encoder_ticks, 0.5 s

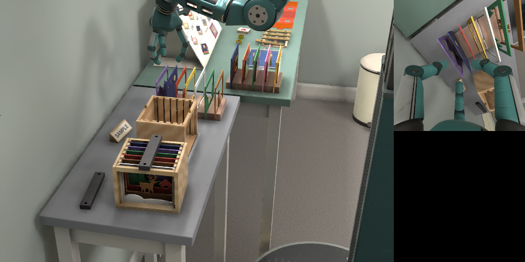R joints 9 25 79 -29 -76 -132, 552 -127 979, 0 0 -100, -55 84 0, 55, tips 0 -36 153, 31 18 152, -31 18 152. Torso joints 841. Base. Camera 52 1421 1673, 22 -83 -51, -97 -25 0
2149,2331,2948,1714,1179,545,55,0,-36,153,31,18,152,-31,18,152,841,0,0,2048

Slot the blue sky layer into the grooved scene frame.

2178,2317,2971,1718,1174,537,55,0,-36,152,31,17,152,-31,17,152,841,6,0,2076
